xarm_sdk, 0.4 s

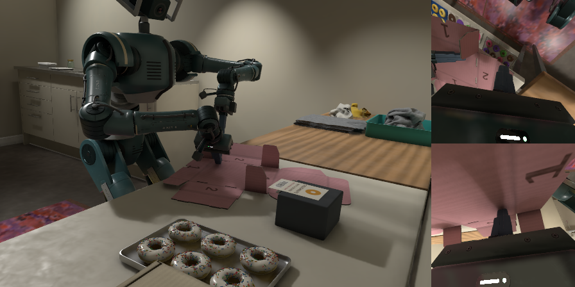R 438 -99 818, -14 64 -76, -98 -21 0, 0. L 363 48 878, 11 -29 -95, -21 93 -31, 0. Base. Camera 982 -1088 1157, -48 84 -24, 86 50 5
right.set_servo_cartesian([438.0, -99.5, 818.4, 179.8, 40.5, -78.3])
right.set_gripper_position(0)
left.set_servo_cartesian([363.3, 47.7, 878.2, -162.0, 2.5, -166.7])
left.set_gripper_position(0)
base.move(0.0, 0.0, 0.0)

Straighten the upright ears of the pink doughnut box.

right.set_servo_cartesian([474.2, -89.7, 827.4, 179.6, 40.3, -77.9])
left.set_servo_cartesian([308.7, -23.0, 869.5, -170.1, 4.9, -166.5])
base.move(0.1, 0.0, 0.0)
